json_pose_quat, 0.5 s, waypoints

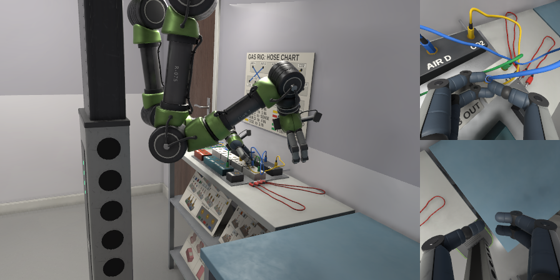R 356 -341 1063, 12 -31 -94, -48 -85 21, 16, tips 0 -17 130, 12 16 131, -12 16 130. L 496 112 903, 42 -55 -72, -65 -74 18, 0, tips 0 5 127, 12 -14 133, -12 1 126. Base. Camera -235 -1015 1334, 41 88 -24, 91 -42 3
{"right": {"position": [0.356, -0.341, 1.063], "rotation": [0.137, 0.956, -0.240, 0.097], "gripper": 0.016, "thumb": [0.000, -0.017, 0.130], "index": [0.012, 0.016, 0.131], "middle": [-0.012, 0.016, 0.130]}, "left": {"position": [0.496, 0.112, 0.903], "rotation": [0.211, 0.878, -0.296, 0.312], "gripper": 0.000, "thumb": [0.000, 0.005, 0.127], "index": [0.012, -0.014, 0.133], "middle": [-0.012, 0.001, 0.126]}, "base": [0.000, 0.000, 0.000]}

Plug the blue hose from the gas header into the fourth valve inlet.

{"right": {"position": [0.357, -0.341, 1.063], "thumb": [0.000, -0.017, 0.129], "index": [0.012, 0.017, 0.131], "middle": [-0.012, 0.014, 0.129]}, "left": {"position": [0.501, 0.107, 0.913], "rotation": [0.211, 0.879, -0.296, 0.309], "gripper": 0.016, "thumb": [0.000, 0.017, 0.129], "index": [0.012, -0.016, 0.130], "middle": [-0.012, -0.015, 0.131]}, "base": [0.000, 0.001, 0.000]}
